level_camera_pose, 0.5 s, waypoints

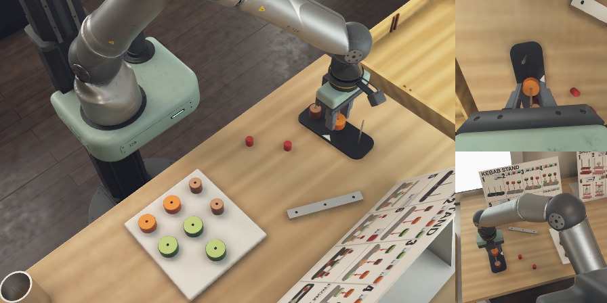R 183 913 725, -1 100 0, -76 -1 -65, 35. Camera 1781, -5 81 58, 100 7 0
R546728431499600500424499435035

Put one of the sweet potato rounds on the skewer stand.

R546733431500600500424500435032
